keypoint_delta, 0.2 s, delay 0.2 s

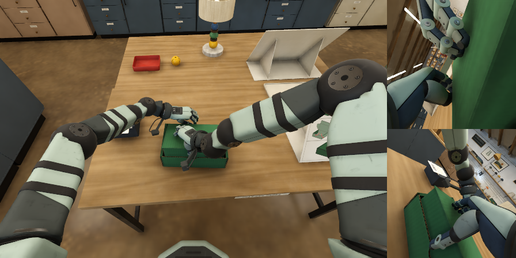R -37 564 357, -16 98 15, -54 -21 81, 81, tips 14 -10 103, 17 89 104, 3 90 105, -11 90 102. L -4 599 483, 45 88 17, -89 45 5, 4, tips 13 -30 104, 17 -47 105, 3 -48 105, -11 -48 102. Base. Head 0 53. Camera 666, 0 80 60, 100 0 0

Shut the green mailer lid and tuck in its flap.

R496502501504496503511506489t497506502i501496502m501499500r500499500 L500500500505499501497503501t499499501i501499501m500499500r500500500 B500500500
